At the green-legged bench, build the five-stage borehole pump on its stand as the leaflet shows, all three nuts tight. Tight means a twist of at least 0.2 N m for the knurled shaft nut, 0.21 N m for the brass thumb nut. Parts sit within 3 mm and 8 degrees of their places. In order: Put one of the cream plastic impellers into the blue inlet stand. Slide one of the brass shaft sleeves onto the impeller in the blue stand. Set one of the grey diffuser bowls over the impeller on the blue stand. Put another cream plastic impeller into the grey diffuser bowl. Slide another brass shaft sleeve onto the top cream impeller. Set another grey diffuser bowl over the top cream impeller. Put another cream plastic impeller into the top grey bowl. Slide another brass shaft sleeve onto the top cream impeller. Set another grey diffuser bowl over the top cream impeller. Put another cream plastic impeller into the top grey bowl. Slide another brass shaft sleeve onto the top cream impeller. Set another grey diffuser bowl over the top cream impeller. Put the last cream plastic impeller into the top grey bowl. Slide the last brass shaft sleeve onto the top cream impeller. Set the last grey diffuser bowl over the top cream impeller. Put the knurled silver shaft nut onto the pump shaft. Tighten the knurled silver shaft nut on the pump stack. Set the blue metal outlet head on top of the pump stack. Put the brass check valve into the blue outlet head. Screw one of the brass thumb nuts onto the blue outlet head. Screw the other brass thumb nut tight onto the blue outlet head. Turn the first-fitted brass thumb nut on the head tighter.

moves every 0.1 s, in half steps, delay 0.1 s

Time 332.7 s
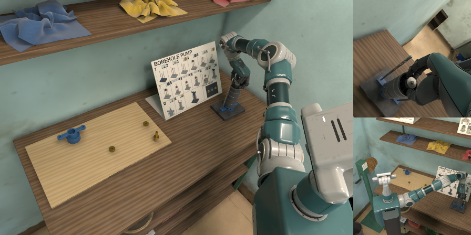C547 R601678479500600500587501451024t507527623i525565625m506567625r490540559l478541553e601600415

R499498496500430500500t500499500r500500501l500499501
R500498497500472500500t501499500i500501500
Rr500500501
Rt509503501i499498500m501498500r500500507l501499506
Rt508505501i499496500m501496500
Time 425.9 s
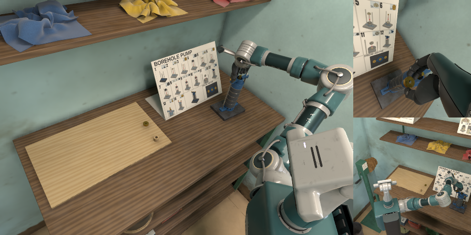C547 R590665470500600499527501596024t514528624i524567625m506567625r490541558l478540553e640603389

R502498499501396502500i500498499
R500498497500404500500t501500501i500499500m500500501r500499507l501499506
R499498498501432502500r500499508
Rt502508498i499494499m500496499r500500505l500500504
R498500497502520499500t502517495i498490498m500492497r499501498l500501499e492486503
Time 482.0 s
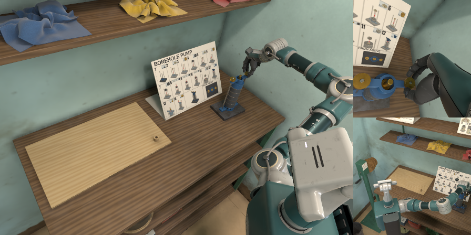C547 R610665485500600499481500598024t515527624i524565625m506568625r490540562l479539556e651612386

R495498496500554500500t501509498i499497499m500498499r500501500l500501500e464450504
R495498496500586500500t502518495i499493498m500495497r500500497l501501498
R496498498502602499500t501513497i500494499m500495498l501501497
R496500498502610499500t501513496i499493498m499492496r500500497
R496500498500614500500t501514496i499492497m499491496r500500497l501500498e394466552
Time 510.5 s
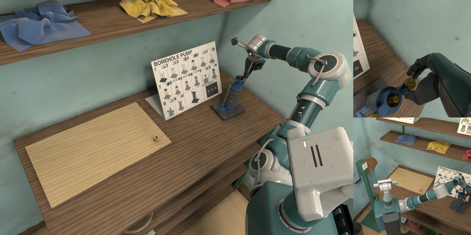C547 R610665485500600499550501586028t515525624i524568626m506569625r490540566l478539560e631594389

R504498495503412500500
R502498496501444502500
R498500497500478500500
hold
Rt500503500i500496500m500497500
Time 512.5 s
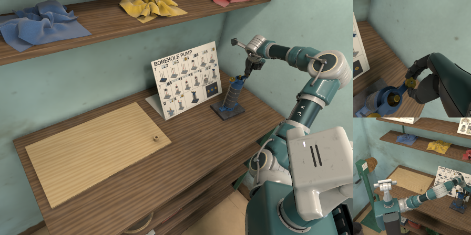C547 R610665484500600500556500583017t506531623i525559624m508566625r490540558l479540552e628592389

Rt499500500i499500500m500501500
Rt500499500i500501500
Rt500498500i500502500m500501500
Rt501498500i500502500m500502500
Rt501497500i500503500m500504500
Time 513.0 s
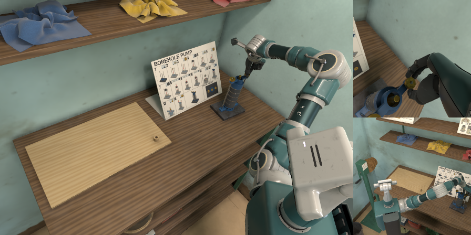C547 R610665484500600500557500582022t505528623i526563625m507569626r490540559l479540553e628592389

Ri499502499m500503500
Ri499502499m500500499
Ri500500499m500498500
hold
Rt501499500i500500501r500500501
Rm500499500
Rt502499501i499501501r500500502l500500501
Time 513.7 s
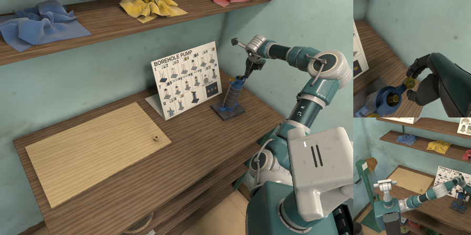C547 R611665484500600500557500582027t507526623i525565625m508570626r490540559l479540553e628592389

Rt505500501i499502500m499499500r500500503l500500502
Rt506500501r500500504
Rt505500500l500500502
Rt504500500r500501503
R499500496500490500500r500500502l500500502
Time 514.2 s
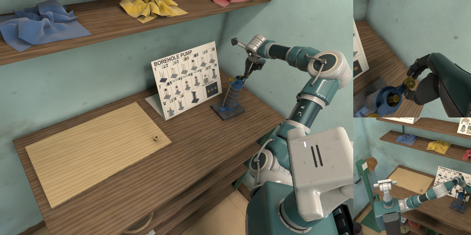C547 R610665484500600500557500582028t513525624i524567625m507569626r490540564l478540556e628592389

R499498496500452500500r500500502
R502498496500414500500l500500502
R505496496500400500500e604584484
R505498496500402500500l501499502
R499500498500424500500
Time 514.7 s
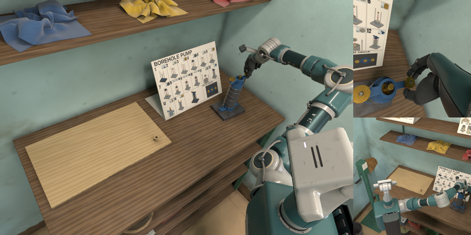C547 R611665484500600499503501600028t515525624i524568625m507569626r490540566l478540558e643600385

R496500498500460500500
hold
hold
Rt500505500i499496500m500494499
hold
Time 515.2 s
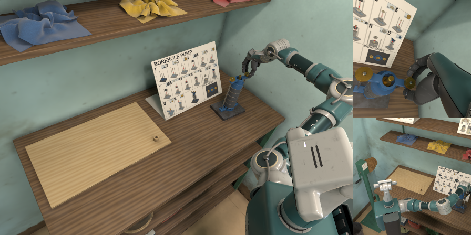C547 R610665484500600499477501597028t515525624i524568625m507569626r490540566l479539560e651611385

hold
Rt501505499
Rt502519494i499493498m499491496r500501498l500500498
Rt504531487i498486495m499485493r500500497
R499498498502520499500t504535485i498484494m499482492l501500497
R497498500502556499500i498483494m499482492r500500497
R497498500500586500500r500500497l501501497
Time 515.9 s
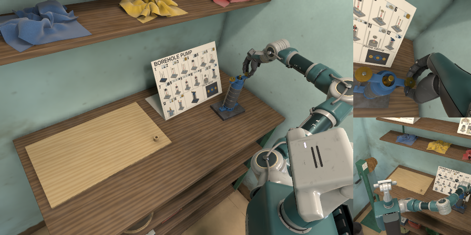C547 R610665484500600499482501598019t515530624i524563625m506565625r490540564l479539557e650610385

R500500500500604500500i497486495r500500497
R502500499502602499500i497489496m499480491r500500497l500500498
R503500498502568499500t511533485r500500497l500500498
R503498498500530500500t514532486l500500498
R504498495500510500500t517531487r499501498l500501498
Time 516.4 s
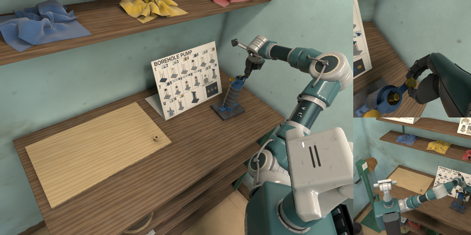C547 R610665484500600500553500585016t505532623i524560624m505567625r491540559l479540554e629592389

Rt513522492i498492497m500485494r500501499
Rt503507499i499498500m500496499r500500501l500500501
Rt499500500i500500499m500501500
Rt499499500i500501500m500501500
R504500495t500499500i500501500m500502500
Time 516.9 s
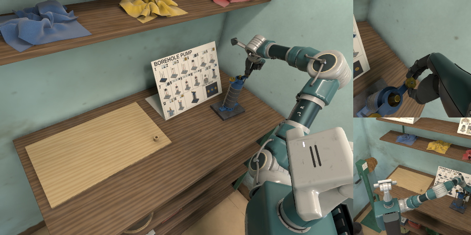C547 R610665484500600500557500582019t505530623i524562625m506568626r491540559l479540553e628592389

Rt500498500i500502500m500502500
Rt500497500i499502500m499503500
Rt500498499m500501499
Ri499500499m500499499
Rm500498500
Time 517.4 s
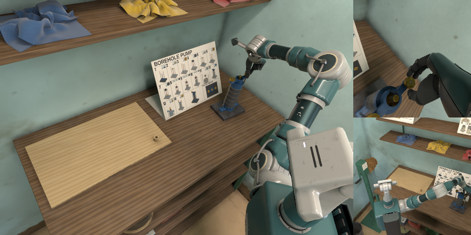C547 R611665484500600500557500582026t505527623i524566625m505571625r491540559l479540553e628592389

hold
Ri500499500
hold
Ri500498500
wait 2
Ri500498500
R498498497
hold
Ri500498499
Ri500497499
R498498497500474500500
R498498497500430500500
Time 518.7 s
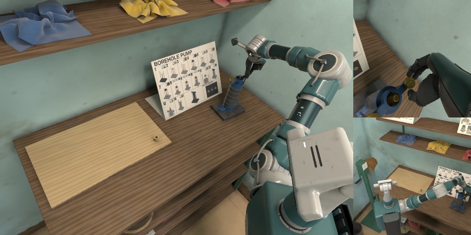C547 R610665484500600500556500583025t505527622i524565624m505569626r491540559l479540553e628592389

R502498496500402500500
R505496496500400500500i499499500
R503498498500410500500
R499500498500442500500
hold
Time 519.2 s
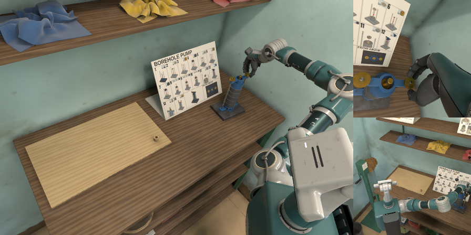C547 R611665484500600499482501598025t505527622i524565624m505569626r491540559l479540553e648607385

R495498494502496499500
R496498495t510499503i500502501m501496500r500500507l500499506
Rt510505502i500503501m501494499
Rt508503502i500503501
Rt503505500m500499499
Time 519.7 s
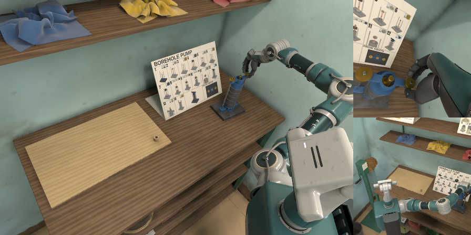C547 R610665484500600500478500597023t513528624i524566625m506566626r491540565l479539559e650610385

Rt501507498i500496499m500496498
Rt502521493i499489497m499489496r499500497l500500498
Rt504532486i498483495m499483493l501500497
Ri498485495r500500497
R496498498500506500500t503524491i498490497m500488495r500500497l501501497
R496498498500538500500t503527489i498489496m500486494
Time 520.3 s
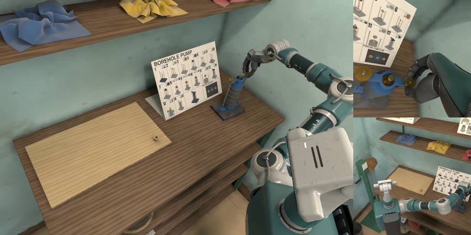C547 R611665484500600500478500597018t514531624i524564625m505565625r490540563l479539557e651610385

R494498499500572500500t503525490r500500497l500500498e437430508
R494498499500596500500t505527489r500500497l500500498
R497500500500606500500t509530488i498488496m499483493l500500498
R499500498500586500500t514533486i498488496m499480491r500501497l500501498
R500498497500548500500l500501498
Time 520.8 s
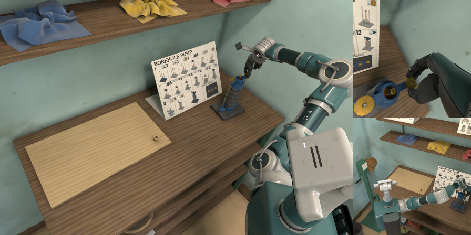C547 R610665484500600499538501593018t507532623i524562624m506567625r490540559l479540553e634594387

Rt514532486i497488496
R502498496500506500500t515530487i497489496r500501499
Rt508515496i498495499m499490497
Rt499500500i500499500m499500500r500500501l500500501
Rt500499500i500501500m500501500r500499501
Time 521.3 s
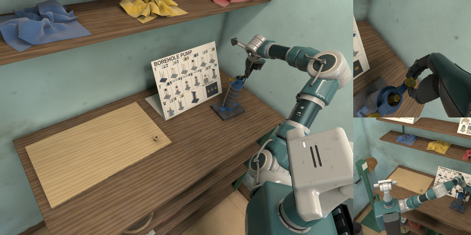C547 R610665484500600500557500582017t506532623i524562624m507567625r490541557l478541551e628592389

Rt500498500i500501500m500501500
Rt501498500i500502500m500502500
Rt501498500i500502500
Ri500502499m500502499
Rm500500499
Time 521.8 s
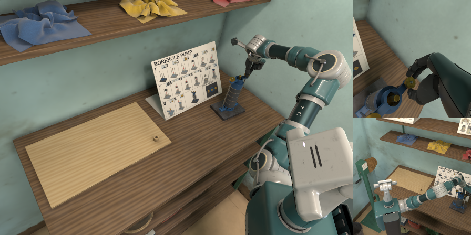C547 R610665484500600499557500582023t506529623i525565625m507570626r490541558l478541552e628592389

Rm500499500
Rm500498500
Ri500499500
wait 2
R498498497500478500500
R498498497500442500500
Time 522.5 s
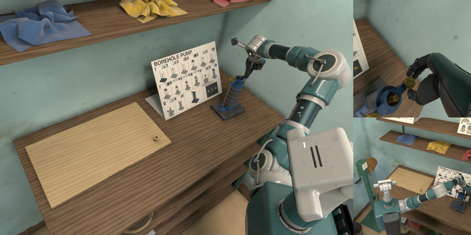C547 R610665484500600499557500582024t506528623i525566624m507569625r490541558l478541552e628592389

R502498496500416500500
R504498495501408502500i500499500
R502498496503430500500
R499498498502466499500
Ri499498500
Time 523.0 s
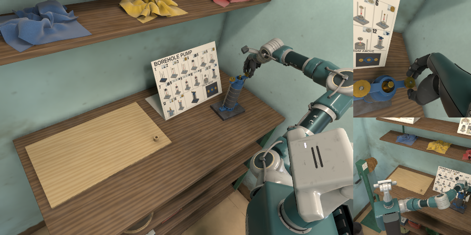C547 R611665484499600500499500600024t506528623i525565624m507569625r490541558l478541552e646603384

Rt504499501i499501501r500500502l501499502
R498500497500500500500t509503501i499504501m500495500r500500508l501498507
Ri499504501
Rt505501501m500495500
Rt502508498i499496499m499497498
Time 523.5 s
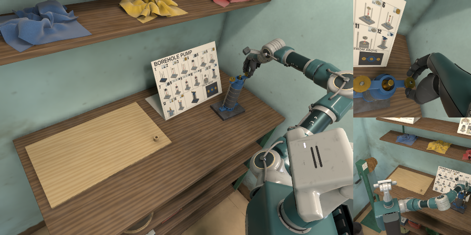C547 R611665484500600500495500600024t512528624i524568625m507567626r490540564l479539558e647604384

Rt503522493i499488497m499491496r500500498l500501498
Rt504534486i498483495m499485493r500500497l501500497
R496498498500522500500t505534485i498485495m499484493l501500497
R496498498500556500500t504526490i498489497m500487495r500500497l501501497
R494498499500580500500t505525491r500500497l500500498
